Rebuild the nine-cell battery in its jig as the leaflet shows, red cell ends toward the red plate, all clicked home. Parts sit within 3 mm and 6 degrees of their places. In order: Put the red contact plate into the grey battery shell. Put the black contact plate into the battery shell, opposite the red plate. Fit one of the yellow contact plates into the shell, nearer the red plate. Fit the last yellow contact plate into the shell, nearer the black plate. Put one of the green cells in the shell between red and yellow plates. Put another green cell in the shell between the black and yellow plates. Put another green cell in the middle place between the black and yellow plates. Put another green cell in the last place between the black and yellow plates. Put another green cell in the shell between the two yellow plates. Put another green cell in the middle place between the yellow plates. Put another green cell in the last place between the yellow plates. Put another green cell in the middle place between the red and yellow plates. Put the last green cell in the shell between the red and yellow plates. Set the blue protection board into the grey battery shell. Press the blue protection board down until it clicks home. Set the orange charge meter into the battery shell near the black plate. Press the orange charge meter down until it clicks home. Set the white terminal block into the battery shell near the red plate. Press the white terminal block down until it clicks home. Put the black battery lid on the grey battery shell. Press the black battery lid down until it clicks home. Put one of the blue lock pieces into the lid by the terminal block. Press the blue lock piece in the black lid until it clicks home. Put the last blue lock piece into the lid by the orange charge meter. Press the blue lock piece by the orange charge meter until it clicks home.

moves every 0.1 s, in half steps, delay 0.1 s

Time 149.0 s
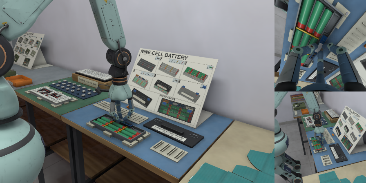C520 R486604449503600502566496575015t500484647i513507647m487508647e456462429

Rt500499500i501501500m499501500
Rt500497500i503501500m497502500
Rt500495500i505502500m495503500
Rt500494499i506503500m495502500
Rt500497499
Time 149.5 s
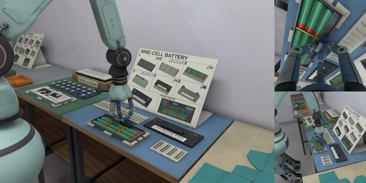C520 R486604449503600502566496575023t500479647i516509646m484510646e456462429

Ri502501500
Rt500501500
R500498500
R500496500
R500496500
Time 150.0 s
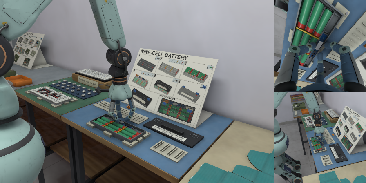C520 R486604449503600502566496575028t500478646i519511647m481511646e455462428

R500496500
hold
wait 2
Rt500504500i496498500m504497500
R500500498500500502500
R499500496t500504500i496498500
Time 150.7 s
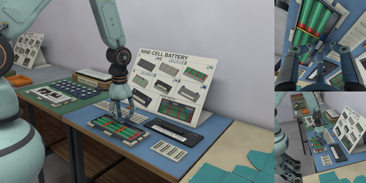C520 R486603449503600502566496575024t500480646i518510647m483510646e455461428

R497500495500498502500t500504500i496497500m504498500
R497500495t500504500i496497500m504498500
R499500494t500504500i496497500m504498500
R499500496498498500500t500504500i495498500m504498500
R499500496t500504500i495498500m504498500
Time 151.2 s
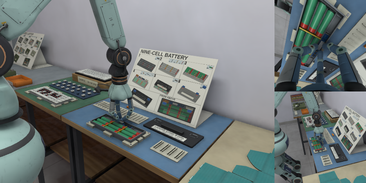C520 R485603448502600502565497576012t500486646i512506647m488507647e455461427

R499502496500498502500t500504500i495498500m504497500
Rt500505500i495497500m504497500
R500506500t500505500i495497500m504497500
R500510500t500505500m505498500
R500514500t500503498i495497497m505498497
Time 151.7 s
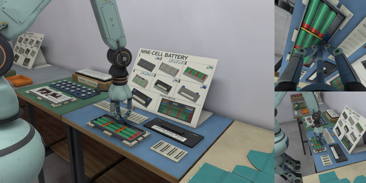C520 R485604447501600502564498577001t500491647i507504648m492504647e456461427

R500518498t500505497i493496496m507497496
R498524499m507497497
R498528499t500505498
R498530499
R497534497
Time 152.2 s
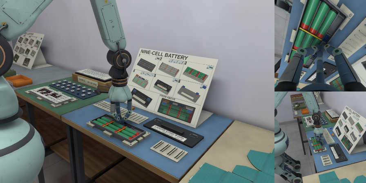C520 R486605448502600503564497577000t500491647i506502646m494502646e457462428

R497534497t500505498m505499499
Rt500511495i488495495m511495495
R495526497t500522487i475487483m524488483
R495518497t500531478i465482468m534482469
R495512497t500531476i464481465m535481466
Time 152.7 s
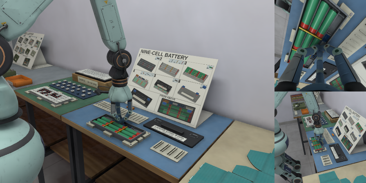C520 R486605448502600503564496577000t500492647i505501645m494502645e457462428

R497506497t500530477
R497504497i465480466
hold
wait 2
R498492500t500526481i468482470m531483471
R500480508t500510491i485492487m515493487
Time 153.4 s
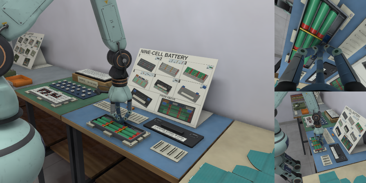C520 R485604447501600502564498577000t500493646i505502645m495502645e456462428

R510472539t500490499i508505499m493505499
R516474572498500500500t500483500i517510501m484510501
R521482598
R524490611498498500500m488507503
R528498617498498500500
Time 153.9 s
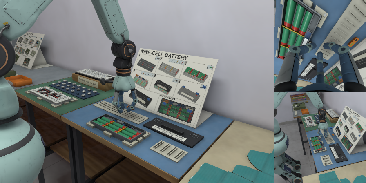C520 R490598468501600501563499577029t500477646i520511646m480511646e453464434

R527506613m499502501
R521514600500500500500i500501500m500501500
R517518582
R512518555
R507516529
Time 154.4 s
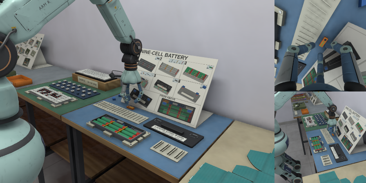C520 R494601491500600500563500577032t500476646i521512646m479512647e455475445

R503510512
hold
R500500500500500500500
hold
hold
R500508500
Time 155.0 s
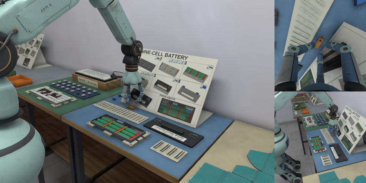C520 R495603494500600500563500578032t500476646i521512646m479512647e456478447

R500516500
R500522500500498500500
R500522498
R500520500
R500520500
